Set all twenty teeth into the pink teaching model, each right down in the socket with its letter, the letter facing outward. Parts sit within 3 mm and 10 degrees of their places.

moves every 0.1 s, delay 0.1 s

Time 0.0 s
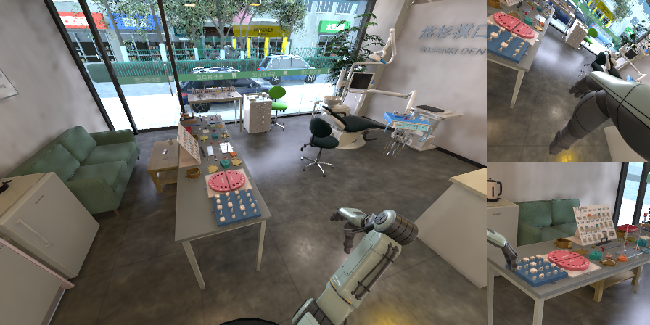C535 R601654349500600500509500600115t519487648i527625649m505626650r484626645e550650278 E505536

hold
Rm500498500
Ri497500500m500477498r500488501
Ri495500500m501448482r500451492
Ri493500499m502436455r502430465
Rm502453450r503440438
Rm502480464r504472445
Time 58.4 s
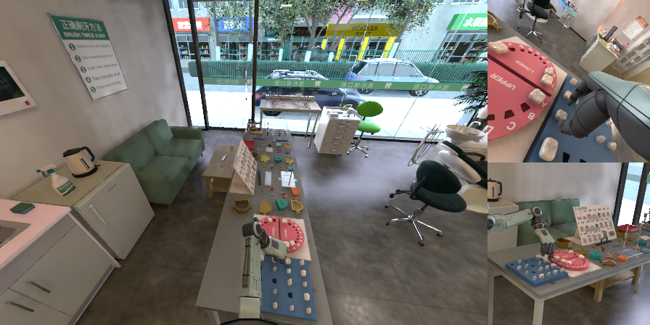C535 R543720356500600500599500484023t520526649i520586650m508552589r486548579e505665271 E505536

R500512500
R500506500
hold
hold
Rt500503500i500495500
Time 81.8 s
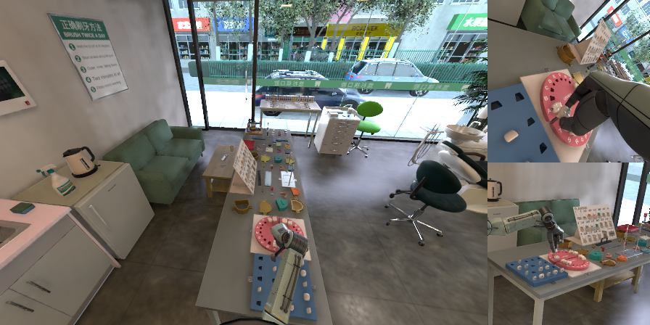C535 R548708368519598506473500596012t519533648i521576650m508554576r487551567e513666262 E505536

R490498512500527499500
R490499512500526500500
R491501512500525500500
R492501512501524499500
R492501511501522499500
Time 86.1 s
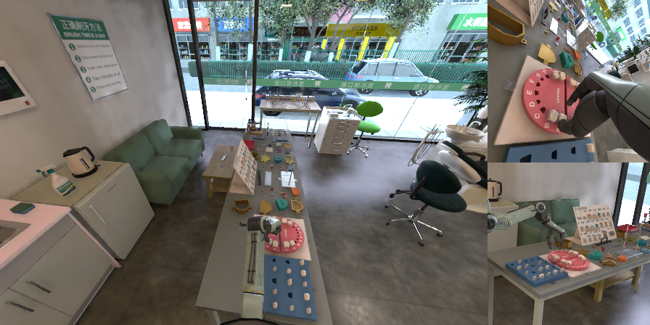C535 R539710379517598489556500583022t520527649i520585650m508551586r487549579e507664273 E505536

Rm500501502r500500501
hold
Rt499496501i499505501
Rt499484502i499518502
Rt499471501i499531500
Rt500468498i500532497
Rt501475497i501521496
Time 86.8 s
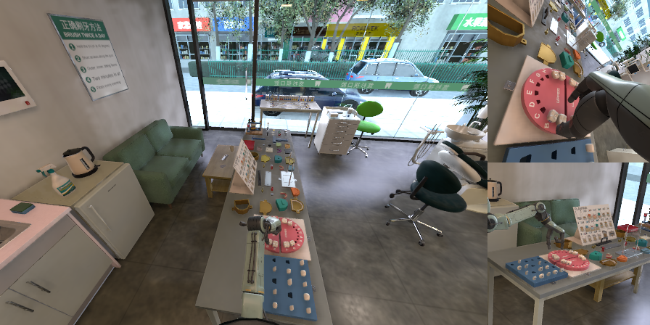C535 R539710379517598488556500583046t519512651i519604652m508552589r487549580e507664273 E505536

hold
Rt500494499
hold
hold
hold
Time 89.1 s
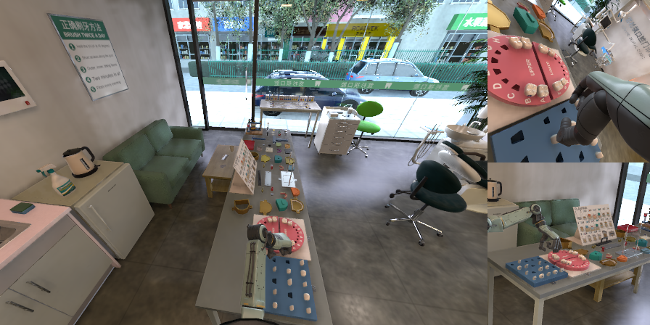C535 R548713356509598482590500544021t522527629i523582630m508552589r487549580e506666264 E505536

R506503484499511500500t500501500i500498500
R506503484500511500500t501500500
R506503483500511500500t501501500
R506504483499511500500t501500500i500498500
R506504484499511500500t500503499i501496499m500500498r500500498
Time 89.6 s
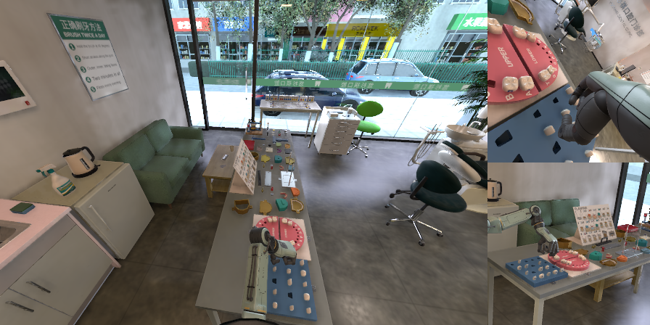C535 R551715347505598480597500524013t522532629i523578630m508552589r487549580e506667262 E505536

R506504484500511500500t499500500i500499500m500500501r500499500
R506505484500511500500t500502500i500501500r500500501
R506505484499511500500r500500501
R506506484499511499500
R506507484500511499500i500501500
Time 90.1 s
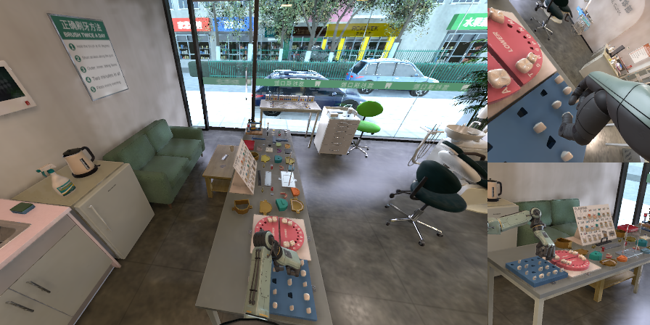C535 R554717337500598479600500502011t522535628i523577630m508552590r487548580e507667260 E505536

R506509484500510500500
R505512485500510500500
R504515487500509500500
R503518493
R501518498
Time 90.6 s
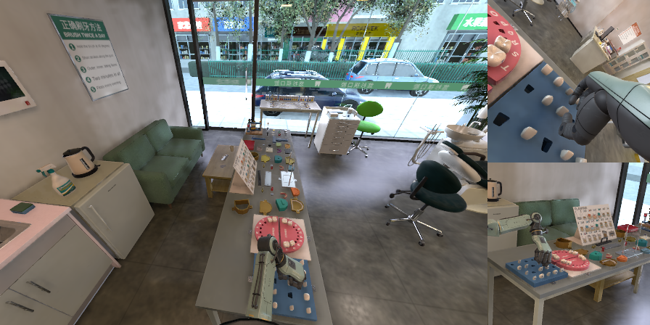C535 R557722330497598480599500484011t523535628i523578630m508552590r487548580e507667258 E505536

R500515500
R499511500500500500500
R499506500
hold
hold
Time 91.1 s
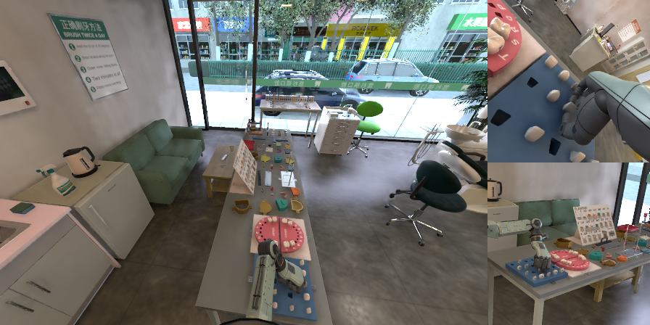C535 R557731328496598480598500482011t523535628i523578630m508552590r487548580e507667258 E505536

Rt500501500i500499500
Rt499505500i500495500
R501500501
Rt500503500i501495500
Ri500495500
Rt500501500i500495500
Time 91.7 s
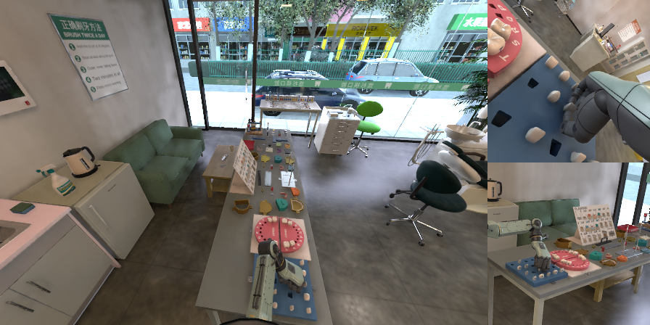C535 R557731329496598480598500482003t522540628i524573630m508552590r487548580e507667259 E505536

Ri500498500
Rt500499499m500500499r500500499
Rt501502498i501498498m500500497r500500497
Rt501503498i501497498m500499496r500500496
Rm500500496
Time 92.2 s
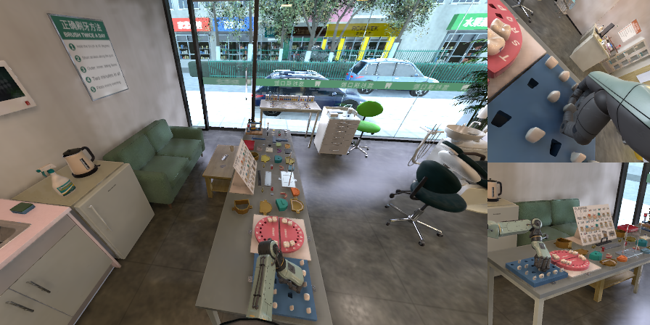C535 R557731329496598480598500482003t522539628i524570630m508552589r487548579e507667259 E505536

R500496500t500504499i500495499m500500496r500500496
R500491500m500500496
R500484500t500505498m500500496r500500497
R499480501500498500500t501506498m500500496r500501497
R497480507500492500500i501495498m500500496r500501497
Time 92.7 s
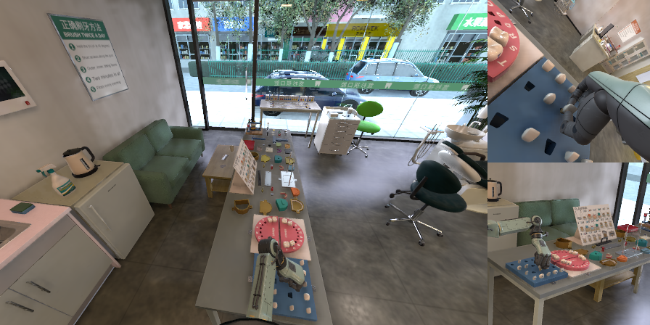C535 R557725329496598480598500482002t522539629i524569630m508552582r487548573e507667258 E505536

R496482512499486501500m500500496r500501497
R494486517500481501500
R493489521500477501500t501507497m500501498r500501498
R492491523500473501500
R491493525501471501500
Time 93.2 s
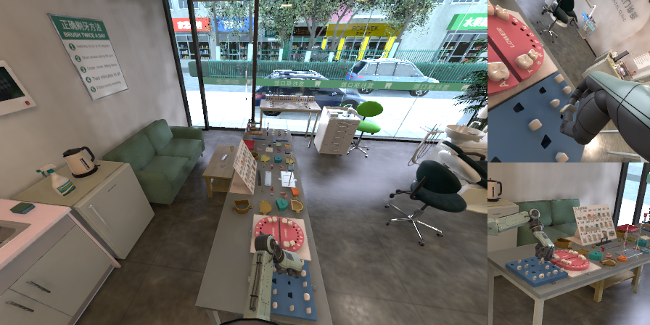C535 R554717337502598479599502516002t522539629i525569630m508553577r487550569e506667257 E505536

R491494525501470501500m500501499r500501499
R491494526500469502500
R490496527500469502500
R490496528501469502500
R491497528500469501500
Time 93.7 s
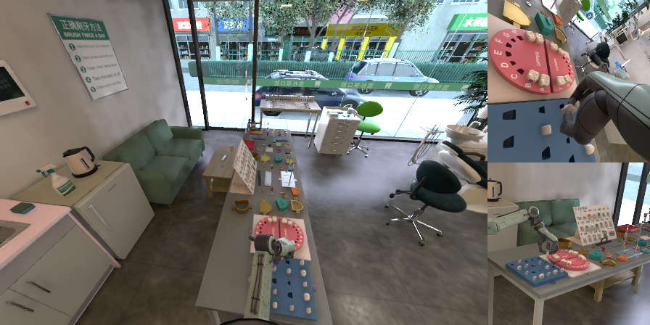C535 R550714351510598481577504564003t522539629i525569630m508554576r487551568e506668255 E505536

R490497528500469501500
R490498527500469502500
R490498527500469502500
R490499528500469502500
R490499528500469501500
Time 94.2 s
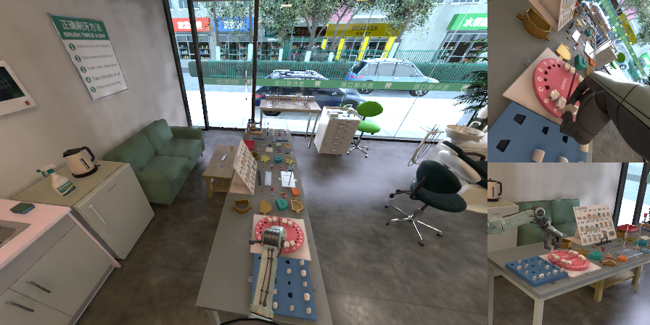C535 R544713368518598489521507598003t522539629i525569630m508554576r487551568e508667261 E505536

R489499528499469501500
R489500528499469501500
R489500528499469501500
R489501527499470501500
R489501525499471501500
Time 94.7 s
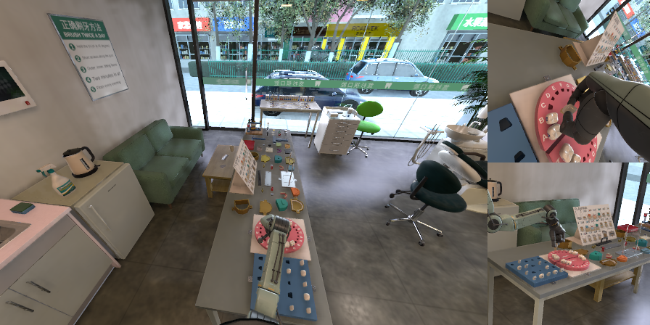C535 R538712384522598499462509592003t522539629i525569630m508554576r487551568e514663276 E505536

R489501524499472501500
R490501522499475501500
R491502520499477501500
R492502518499479501500
R493502517500481500500
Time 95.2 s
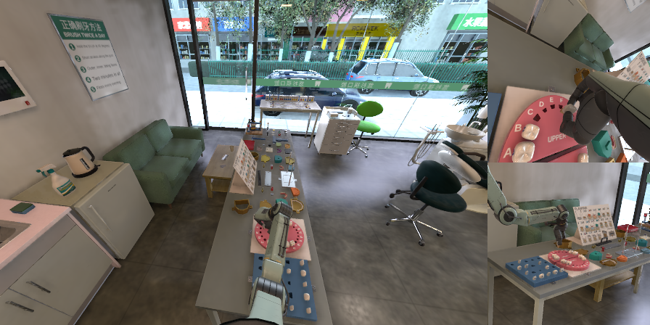C535 R532714397520598507423511563003t522539629i525569630m508554576r487551568e520653294 E505536

R493504514500483500500
R494506512500486500500i501496499
R496510508500491500500
R498514503500495500500
R499514501
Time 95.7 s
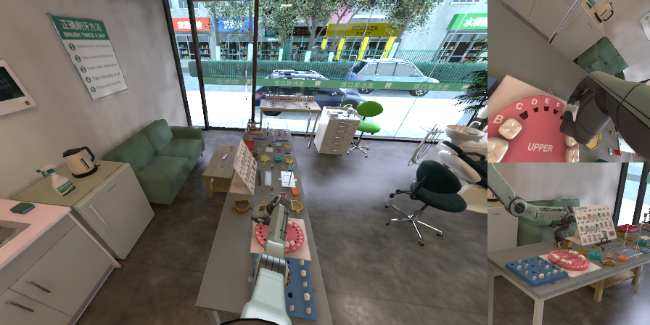C535 R529718403518598512409512541003t522539629i525569631m508554576r487551568e524643308 E505536

R500512500
R500506500
hold
hold
R499502499
R499504499
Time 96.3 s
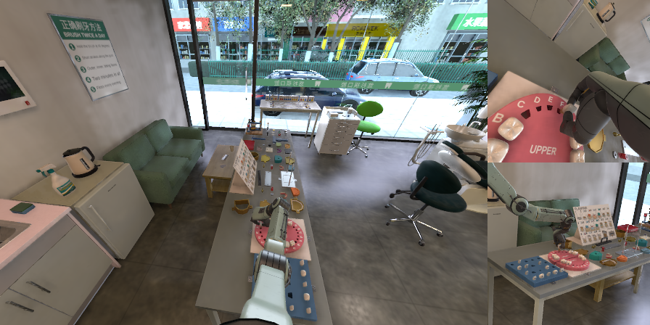C535 R529722404518598512409511540003t522539629i525569631m508554576r487551568e524641309 E505536

R499506499
R499508500
R500509500
R500508500
R500508499
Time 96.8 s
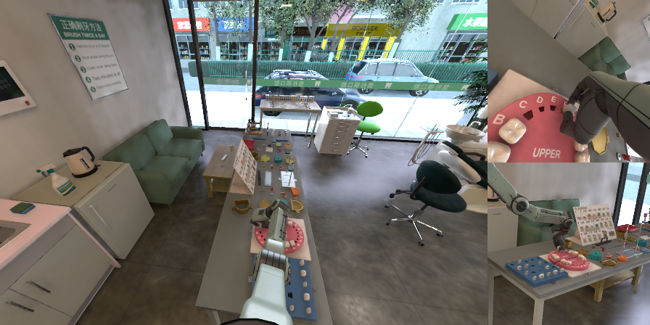C535 R529725404518598512409511540003t522539629i525569631m508554576r487551568e524641310 E505536

R500509499
R500510500
R500509500
R500508500
hold
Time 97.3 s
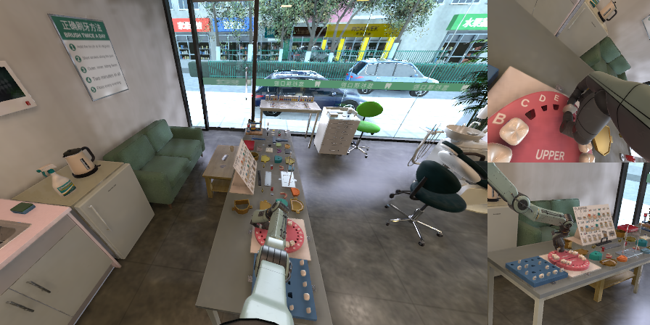C535 R529728404517598512409511540003t522539629i525568630m508554576r487551568e525639313 E505536

hold
R500505499t501506497i500498500
R500502499t500502499i500499500
Rt500499500i500501500
R500501500
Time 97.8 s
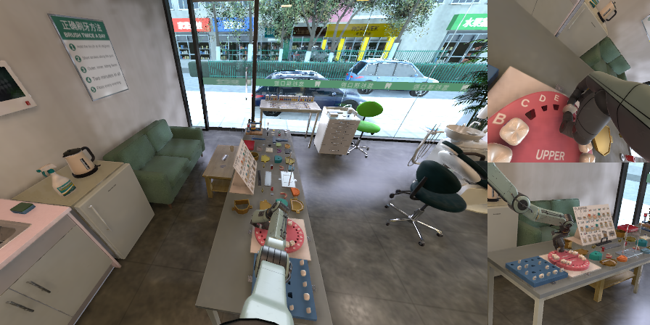C535 R529728404517598512409511540003t522539629i525568630m508554576r487551568e525639312 E505536

R500498500t500499500
R500493500t500499500i500502500
R500487500t500496500i500504500
R501485499t500495500i499508500m500499504r500499503
R505486497t500497500i499507501m500499507r500498507
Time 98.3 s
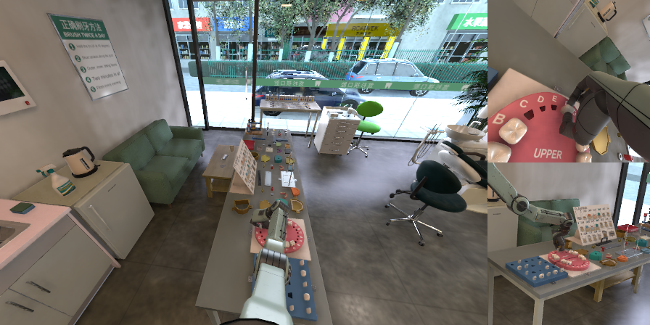C535 R529725403517598512409511540007t522536629i525571629m508554576r487551568e524641310 E505536

R508489497t500501500i499504501m500500507r500497508
R509495497t500502500i499502501m500500507r500498507
R508500496t500501500m500500507r500499505
R504504498
R501507499
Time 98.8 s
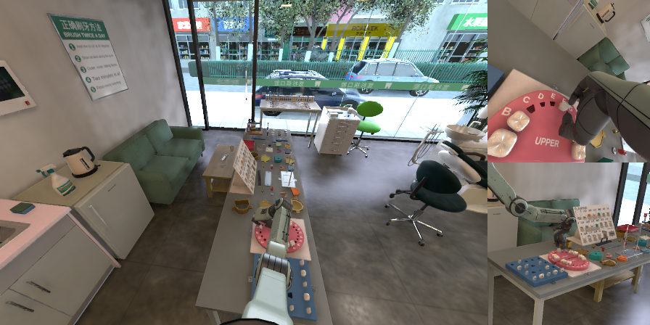C535 R532721402518598512409511540011t522535629i524578631m508553585r487548577e525643308 E505536

R500508500r500500501
R500509499m500500501
R500509499
hold
Ri499503503
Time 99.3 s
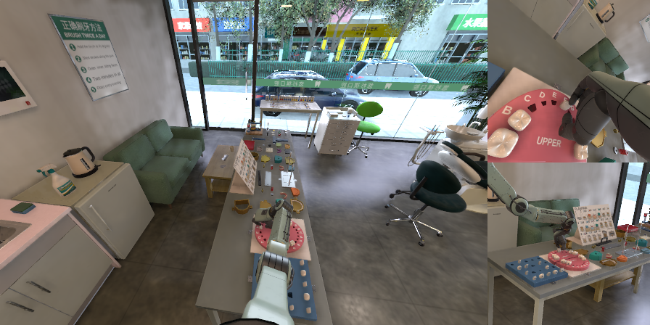C535 R533723403517598513409510540011t522534629i524576628m508553589r487548579e526642309 E505536

Ri499504504
R501506497t500501500i499502504
R501499496t500502499i499501502m500500499
R501491494499499499500t500505498i500498500m500500497r500501497
R503487485498498500500t500501500i500500501m499500500r500501500
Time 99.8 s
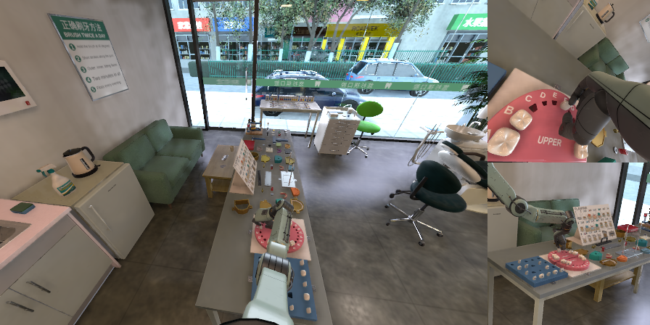C535 R533722402517598513409510540010t522535629i523577630m508553589r487548579e526643308 E505536

R505487474498497502500t500499501i500501501r500500501
R505491464498496503500m500500502
R507495458497495504500
R508498455496495504500
R508500453496495504500
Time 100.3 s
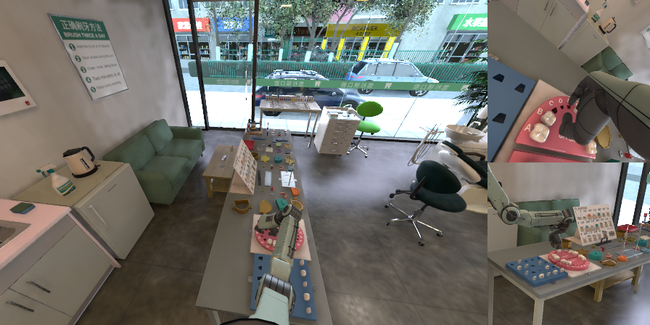C535 R536717384511599510406508533010t522536629i524578631m508553589r487548580e525651296 E505536

R507502453495495504500
R507503454495495504500
R507505458496495504500
R506507461496495504500
R505508466496496503500
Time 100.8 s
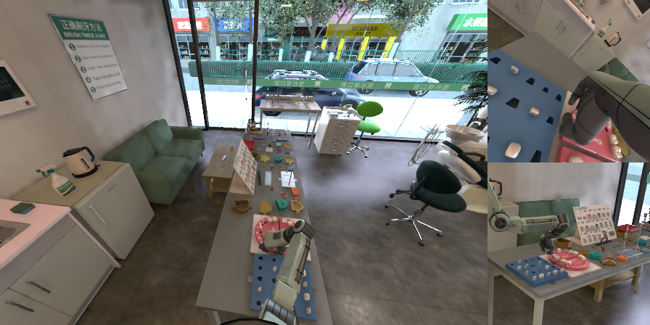C535 R539718361504600505403503524010t522536629i524578631m508553590r487548580e525659281 E505536

R505510471497497502500
R504514478497497502500
R502517485
R501518492
R500517497
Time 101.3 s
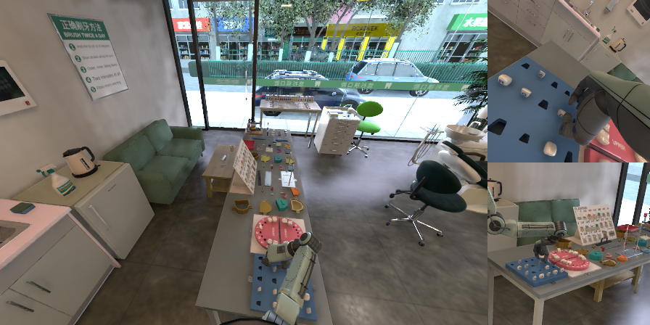C535 R541726346500600501402500519010t522536629i524578631m508553590r487548580e524661274 E505536

R500514500
R500510500
R500505500
hold
hold
R500501500t500504500i500496500
